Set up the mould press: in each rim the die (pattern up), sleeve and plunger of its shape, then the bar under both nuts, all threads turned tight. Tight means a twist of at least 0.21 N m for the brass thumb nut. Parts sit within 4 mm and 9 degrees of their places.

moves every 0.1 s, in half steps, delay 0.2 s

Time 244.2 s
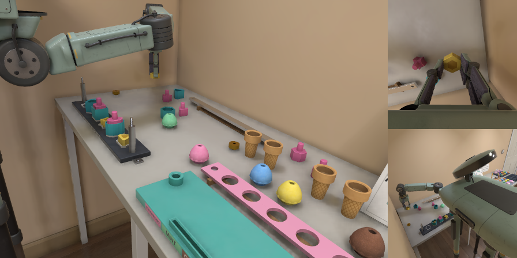C524 R457565553501600501478500598035e473515464

R414496403497556502500
R414500403497556502500
R412502402498558501500
R413506404499558503500
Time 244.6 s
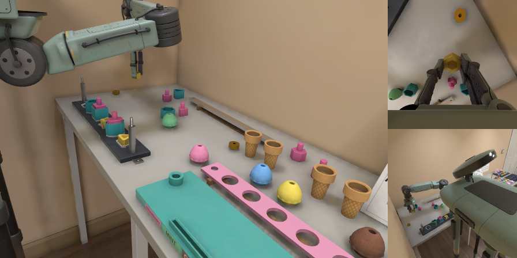C524 R439562532501600500518500598035e478511451

R411512400499558503500e504480469
R417516406499554503500
R420526411499552503500
R431534421498546504500
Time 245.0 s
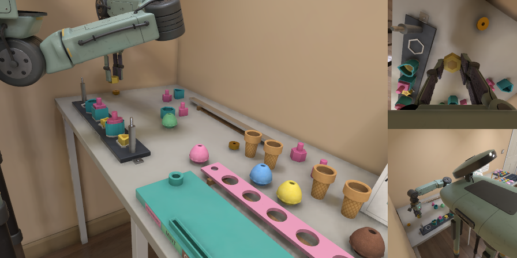C524 R421563512500600500556499583035e480505443

R449544442497534502500
R470548467498520501500
R484540486
R494528494
